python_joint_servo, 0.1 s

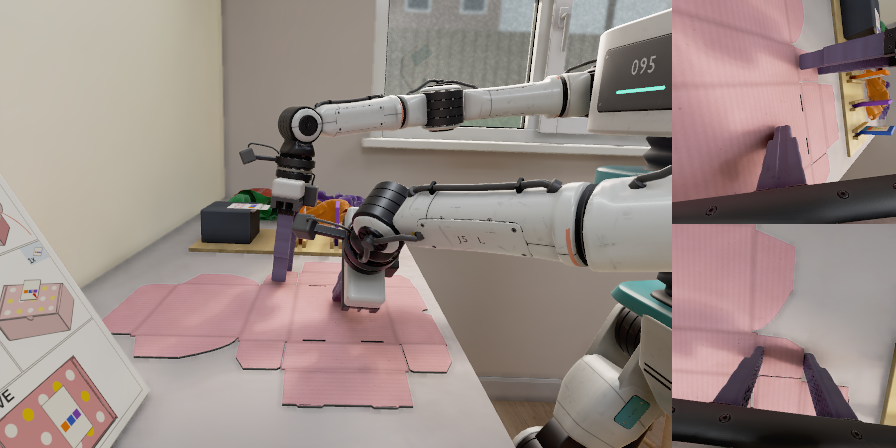R joints 83 10 -93 38 89 -76 34, 652 -142 17, 10 5 -99, -9 -99 -6, 56. L joints 63 29 -80 77 105 -42 32, 550 -28 17, 14 -76 -63, -1 -64 77, 0. Torso joints 329. Camera 584 652 277, -3 -98 -21, -100 3 3
right.servo_j([1.449, 0.180, -1.624, 0.668, 1.549, -1.320, 0.590])
right.gripper.move(0.056)
left.servo_j([1.100, 0.508, -1.388, 1.351, 1.831, -0.737, 0.560])
left.gripper.move(0.000)
torso.move(0.329)

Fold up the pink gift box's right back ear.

right.servo_j([1.479, 0.165, -1.628, 0.664, 1.573, -1.340, 0.595])
left.servo_j([1.098, 0.497, -1.408, 1.333, 1.810, -0.737, 0.567])
torso.move(0.327)
